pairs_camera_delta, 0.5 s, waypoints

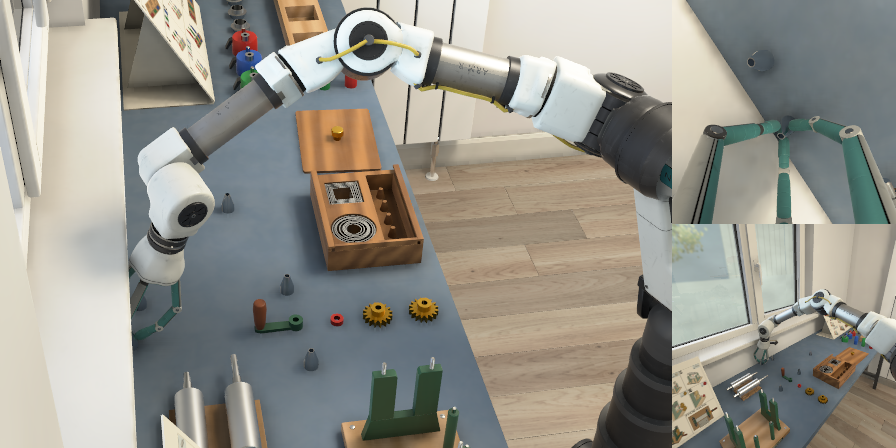R -331 175 1726, -37 73 58, 60 66 -46, 14, tips 0 -12 200, 12 7 200, -13 8 199. Base. Camera 1287, 3 -76 -64

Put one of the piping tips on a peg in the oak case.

position x=+4 y=-6 z=-5 rotation rx=-0.4 ry=-0.2 rz=+0.1 grip=-14 thumb thumb_x=+0 thumb_y=+12 thumb_z=-5 index index_x=-14 index_y=-9 index_z=-6 middle middle_x=+14 middle_y=-8 middle_z=-6 | base forward=+0 left=+0 turn_left=+0.0
